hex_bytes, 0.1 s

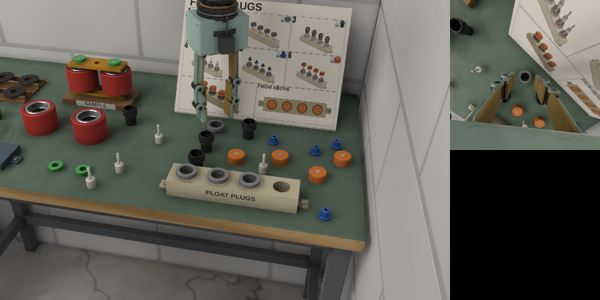R -11 599 1009, -1 100 0, 91 1 42, 58. Base. Camera 661, 1 58 81, 100 -2 0

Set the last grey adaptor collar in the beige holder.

7FF800855800800800AC5800800800
